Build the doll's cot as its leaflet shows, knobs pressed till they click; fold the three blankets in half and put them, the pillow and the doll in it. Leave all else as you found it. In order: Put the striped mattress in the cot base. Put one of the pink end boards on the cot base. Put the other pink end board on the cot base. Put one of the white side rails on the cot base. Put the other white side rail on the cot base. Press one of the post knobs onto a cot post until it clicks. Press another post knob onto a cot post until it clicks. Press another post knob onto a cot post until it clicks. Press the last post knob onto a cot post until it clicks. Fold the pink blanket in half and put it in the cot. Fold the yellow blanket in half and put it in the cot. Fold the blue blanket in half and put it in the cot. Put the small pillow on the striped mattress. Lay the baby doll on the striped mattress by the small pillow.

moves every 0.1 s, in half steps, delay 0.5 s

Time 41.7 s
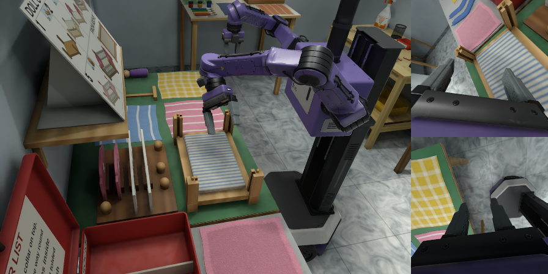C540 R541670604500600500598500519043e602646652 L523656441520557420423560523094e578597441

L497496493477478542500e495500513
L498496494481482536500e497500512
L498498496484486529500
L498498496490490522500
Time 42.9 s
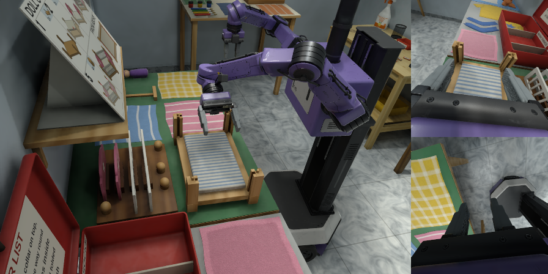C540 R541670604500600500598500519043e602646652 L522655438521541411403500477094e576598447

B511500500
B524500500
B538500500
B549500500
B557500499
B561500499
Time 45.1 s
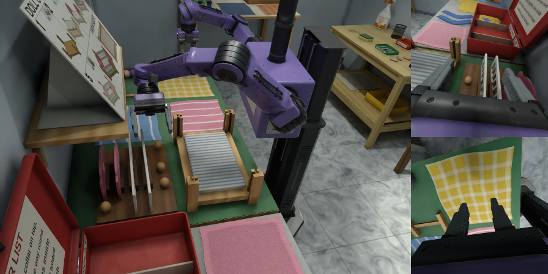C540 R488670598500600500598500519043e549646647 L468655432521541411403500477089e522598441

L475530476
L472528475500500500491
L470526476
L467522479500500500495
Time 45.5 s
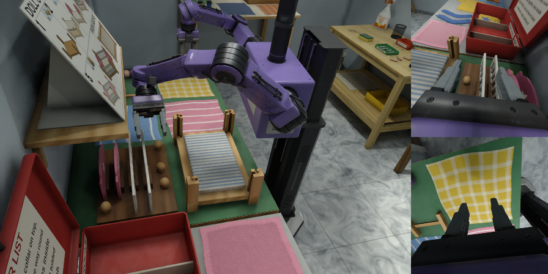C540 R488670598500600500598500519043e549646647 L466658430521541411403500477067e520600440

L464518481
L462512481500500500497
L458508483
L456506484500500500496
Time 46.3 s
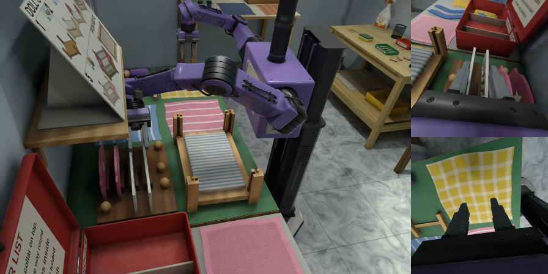C540 R488670598500600500598500519043e549646647 L456665423522541411403500477038e514609440

L460502487
L465502489498500501497
L473502492
L480500493
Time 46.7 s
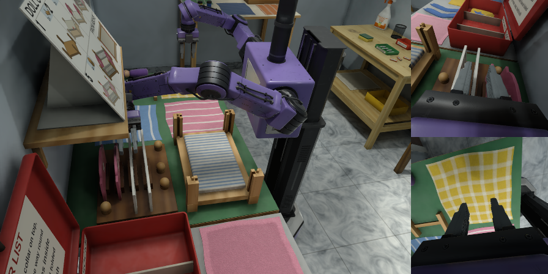C540 R488670598500600500598500519043e549646647 L448666421522541411403501477031e510615442

hold
L495500498
hold
hold
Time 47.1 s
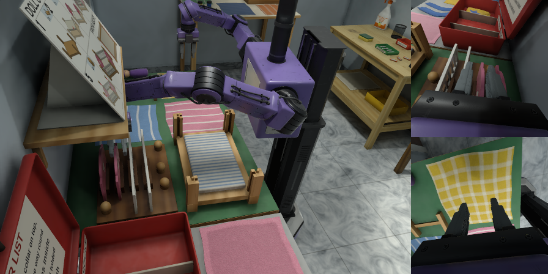C540 R488670598500600500598500519043e549646647 L442666418522540411403500477028e507620445

hold
L500502500
L500504500
L500508500
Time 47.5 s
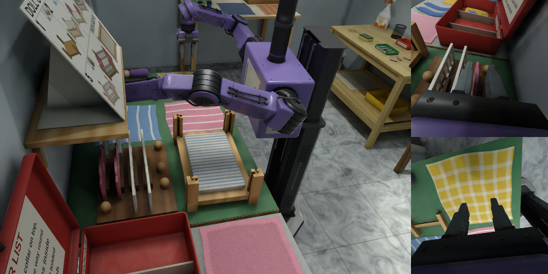C540 R488670598500600500598500519043e549646647 L440666418521540411403500477028e506622446

L502512499
L502514499
L502514499
L500514500503500501500
L500514500
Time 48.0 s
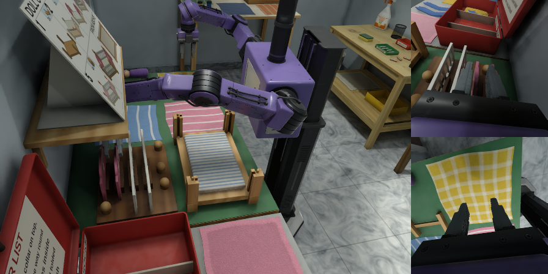C540 R488670598500600500598500519043e549646646 L440667418521540411403500477028e506622446

L500514500
L502516499
L502516499
L502516499
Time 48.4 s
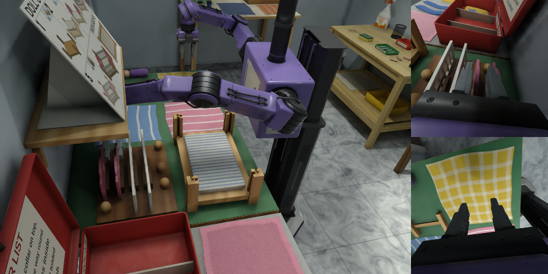C540 R488670598500600500598500519043e549646646 L440670418521541411403500477028e506623446

L500514500
L500514500
L500512500
L500508500500502500500
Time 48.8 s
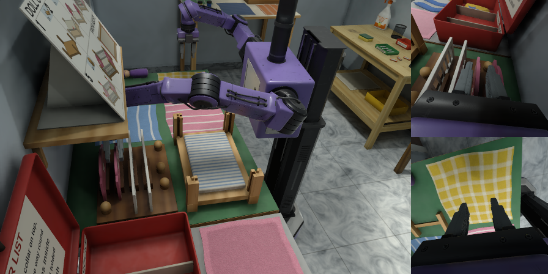C540 R488670598500600500598500519043e549646647 L440672418521541411403500477028e506624445

hold
hold
hold
L502500499500500500472
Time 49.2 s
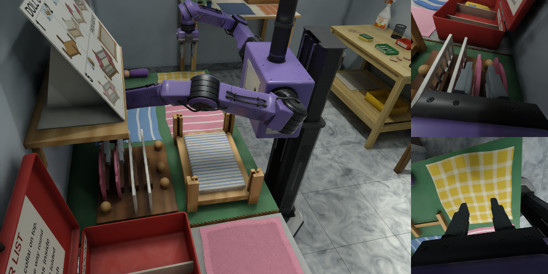C540 R488670598500600500598500519043e549646647 L440674418521541411403500477028e505626445

L502500499498498501500
hold
hold
hold
L500500500
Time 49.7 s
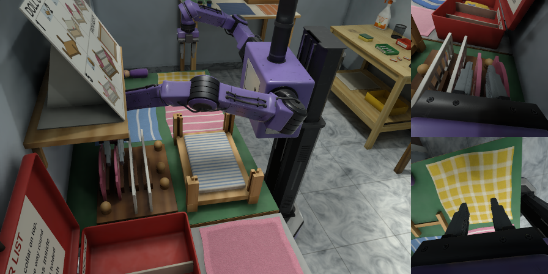C540 R488670598500600500598500519043e549646647 L440675418521541411403500478019e505625444

hold
hold
hold
L500496500
L500492500
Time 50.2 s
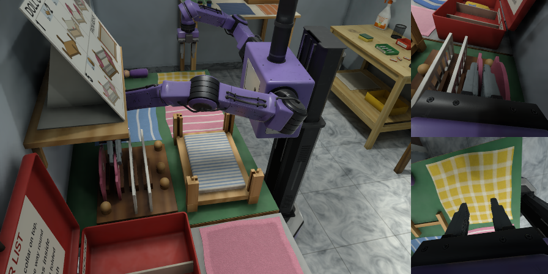C540 R488670598500600500598500519043e549646647 L440675418521541411403500477011e505626445

L500484500
L500480500
L500476500
L500476500
L500476500
L500478500
L500480500
L500484500499502498500
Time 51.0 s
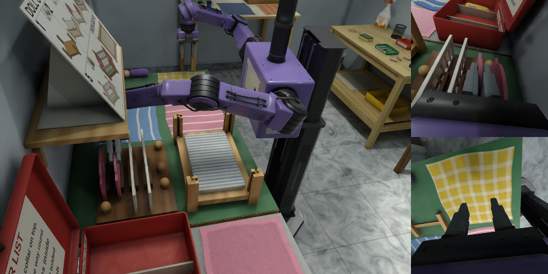C540 R488670598500600500598500519043e549646646 L440672418521541411403500477011e506624445

hold
hold
L502498499500500500500
hold
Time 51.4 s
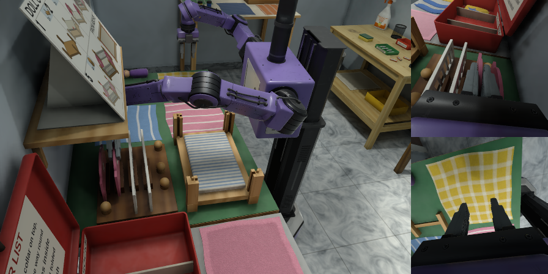C540 R488670598500600500598500519043e549646646 L440669418521541411403500477011e506622445

hold
L500500500
L500500500501500502500
L503500501500500504500
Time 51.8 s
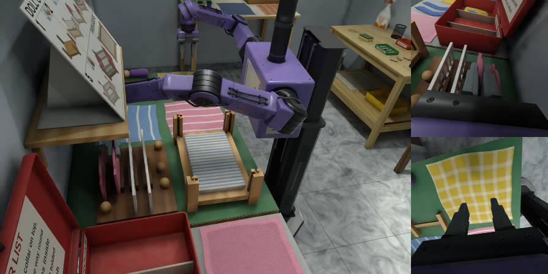C540 R488670598500600500598500519043e549646646 L440667418521540411403500478011e507622445

L505498502499500509500
L510498502497500514500
L512496502496500517500
L514498503494498522500
L515498505496498526500
L515498505495498528500e515476483
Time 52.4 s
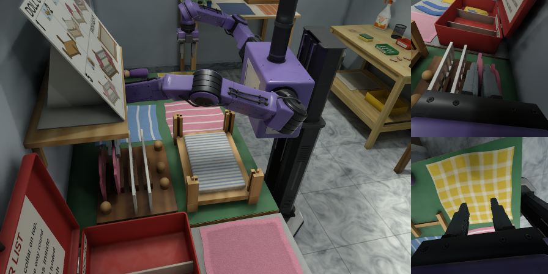C540 R488670598500600500598500519043e549646646 L441667418520541411403499477011e507621444

L517498504495498528500
L517500504494500526500
L517502504494500526500
L517504504494500526500
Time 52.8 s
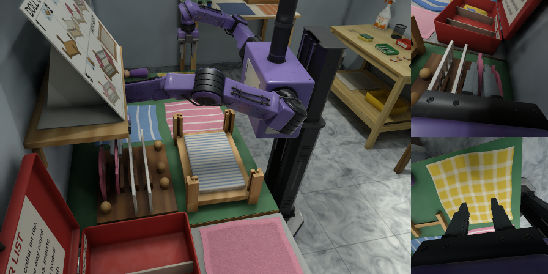C540 R488670598500600500598500519043e549646647 L442667418516540410403488477011e509618441

L517504504492498527500
L517504504492498527500
L518500506494500526500
L520496507495500524500
